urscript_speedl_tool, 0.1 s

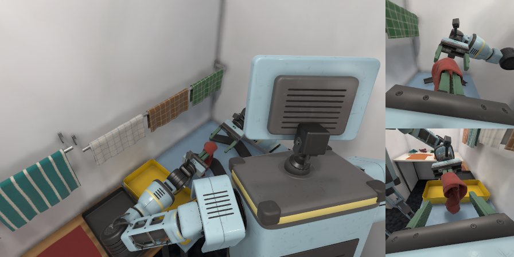R 146 856 777, -70 32 -64, -72 -24 66, 87. L 92 853 725, 66 1 75, 74 20 -64, 4. Base. Camera 1099, 2 70 72, 100 -2 0

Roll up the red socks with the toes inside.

speedl(in_tool([-0.010, 0.001, 0.008, -0.04, 0.06, -0.72]), a=5) # right
rq_move(54) # right
speedl(in_tool([0.015, -0.001, 0.001, -0.01, -0.03, -0.15]), a=5) # left
rq_move(246) # left
set_base([0.000, 0.000, 0.00])
